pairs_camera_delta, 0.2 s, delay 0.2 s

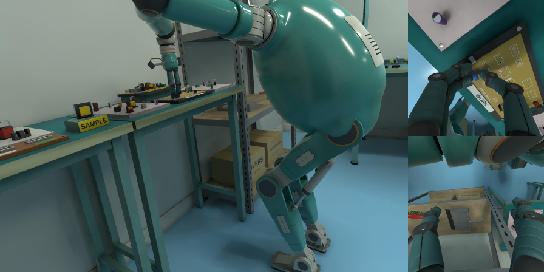R 356 -520 1245, 12 95 30, -61 31 -73, 126, tips 0 -75 146, 12 74 147, -12 74 147. L -115 -165 974, 11 94 31, -31 -26 91, 11, tips 0 15 146, 12 -15 147, -12 -13 145. Base. Camera 949, -12 -95 -29

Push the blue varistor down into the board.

R: position x=+0 y=+0 z=+0 | L: position x=+2 y=-19 z=-11 rotation rx=-0.1 ry=+2.3 rz=+0.5 grip=+1 thumb thumb_x=+0 thumb_y=+1 thumb_z=+0 index index_x=+0 index_y=+1 index_z=+0 middle middle_x=+0 middle_y=-2 middle_z=+1 | base forward=+0 left=+0 turn_left=+0.0
